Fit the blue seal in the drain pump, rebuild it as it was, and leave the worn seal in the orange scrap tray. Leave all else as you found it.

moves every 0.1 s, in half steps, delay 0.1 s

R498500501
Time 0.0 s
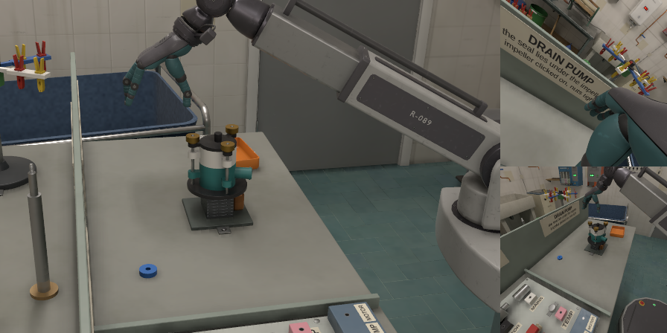C525 R461617575500600500400500492093t515490622i521603619m504605623r487605619l472601598e510578579

B497496500
B491486500
B484474500
B478465500
B476462500
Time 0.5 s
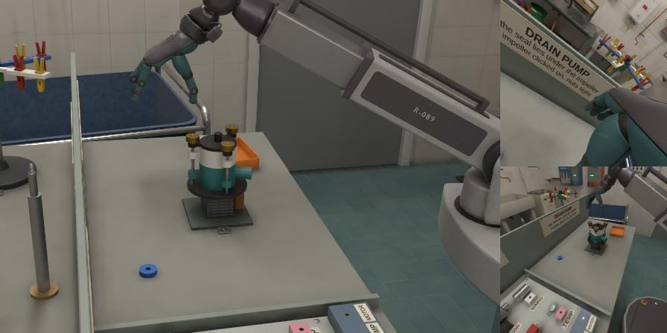C525 R465618583500600501400500492093t515490622i521603619m504605623r487605619l472601598e513578585

B479466500
B485476500
B493488500
hold
hold
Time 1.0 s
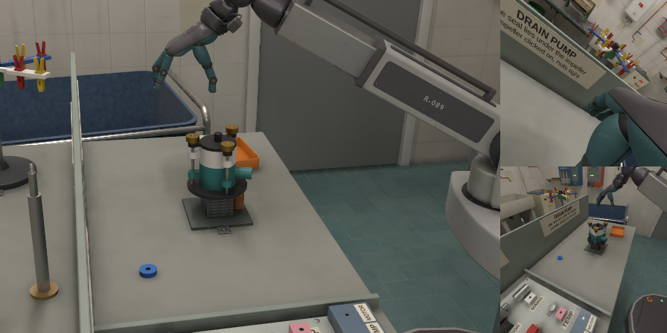C525 R472617597500600500400500492093t515490622i521603619m504605623r487605619l472601598e521578601

hold
hold
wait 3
Rr500499500
Ri501500500m501500500r500485503l500495503
Ri502500500r500456498l502473507
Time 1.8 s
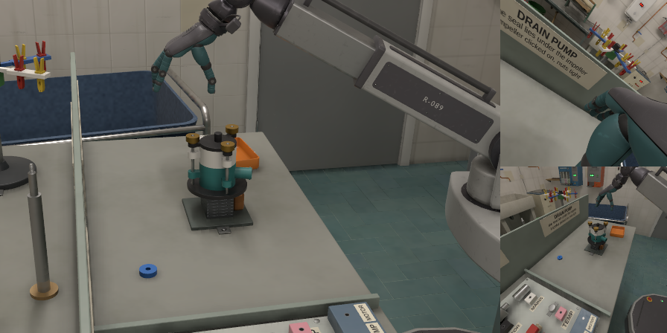C525 R472617597500600500400500492093t515490622i521603619m504605623r487605619l472601598e521578601

Rm502500500r503434474l506447497
Ri502500500r504443459l509440476
Rr504469465l507458469
Rr502491478
Rr500498493l502495487
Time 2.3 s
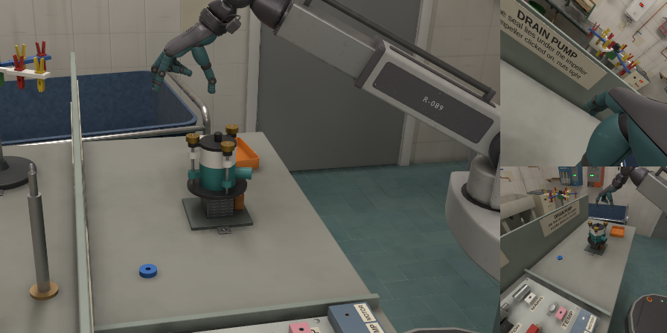C525 R472617597500600500400500492093t515490622i524603619m506605623r491534587l479538585e521578601

Rt500502500i500499500m500499500r500499495l502498493
R500496496500506500500t500505500i500496501m500495500r500499497
R501490490500512500500t500508500i500493502m500492500
R504486477500522500500t500510500i500491503m500489500l501500500
R504488466500530500500t500511500i500491503m500489500
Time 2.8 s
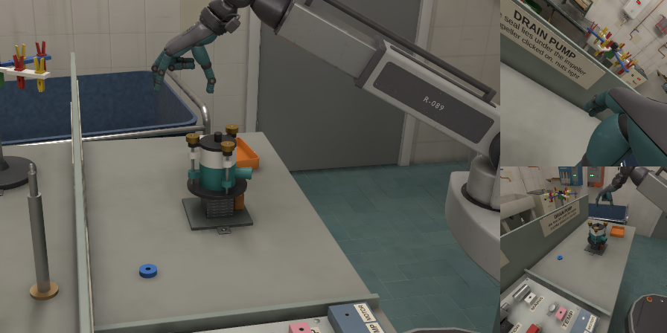C525 R472616596500600501400500496090t515495622i524600620m506601623r491531578l481533571e522577599

R505492459500534500500t500511500i500491502m500489500
R506494456500536500500t500511500i500491501m500489500
R507494455500536500500t500509500i500491501m500489500
R506494453500536500500t500507500i500490500m500488500
R506496453499538498500t500506500i500489500m500488500
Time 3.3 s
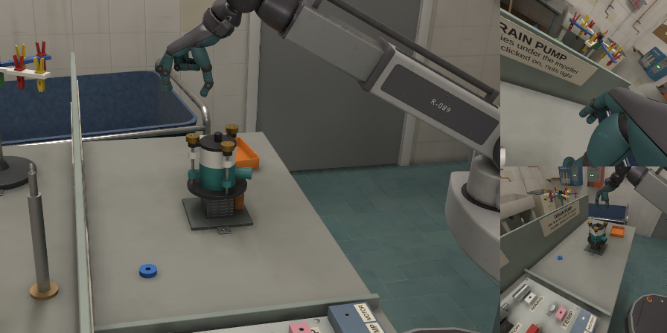C525 R474614585500600500404500527059t515510622i524586623m506584623r491531578l482532571e524575582

R505496454499538498500t500505500i500491500m500493500
R505498454500536500500t500506500i500492500m500495500
R506500453500536500500t500507500m500497500
R506500453500536500500t500507500i500496500
R507500455500538500500t500507498i499492499m500493498r500500498l501500499
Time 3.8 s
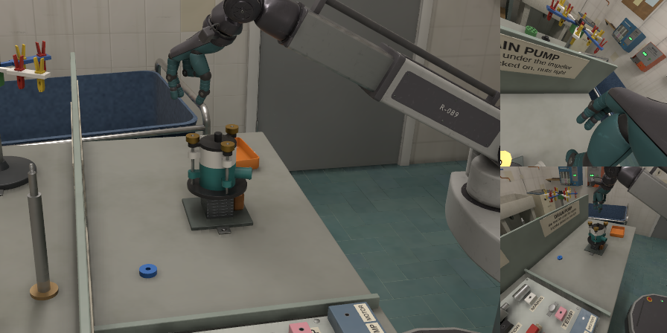C525 R476613572500600500419500559037t515519622i524572623m506572623r491531578l482532571e522574563

R506502453499538498500t500499500i500499500m500499500r500500499l501500500
R505502454499536498500t500501500
R506502456499536498500l500500501
R507504455500538500500
R506506456500536500500
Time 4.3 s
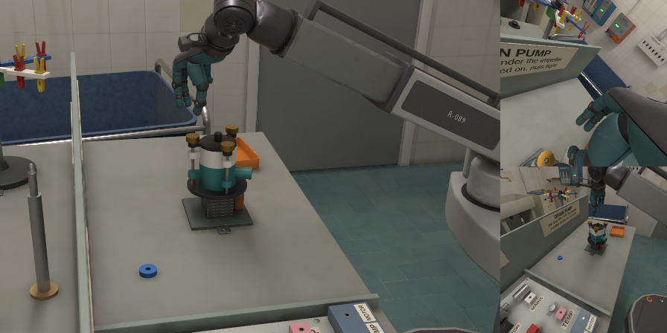C525 R478613559500600500444500583031t515524622i524570623m506570623r491531578l482532570e518573546

R504510461499532498500
R503512473499524498500
R502512483499518498500
hold
R498502501500502500500
